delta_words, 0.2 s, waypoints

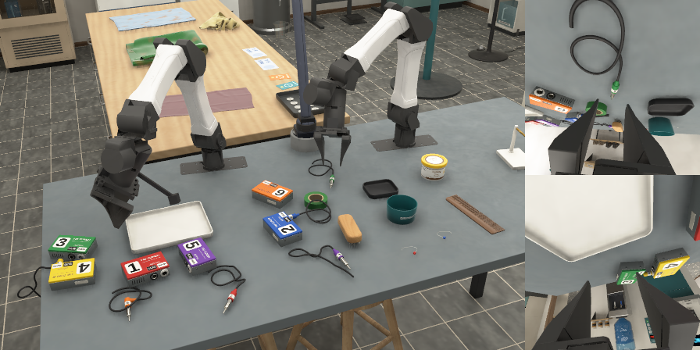R -374 759 1108, -58 81 -6, 11 1 -99, 75. L 163 776 1360, -11 85 -51, 98 0 -20, 45. Camera 831, -2 51 86, 100 4 0

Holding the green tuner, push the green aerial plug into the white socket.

R left 45 down 3 near 22 cw 6 L right 0 tipaway 0 close 1
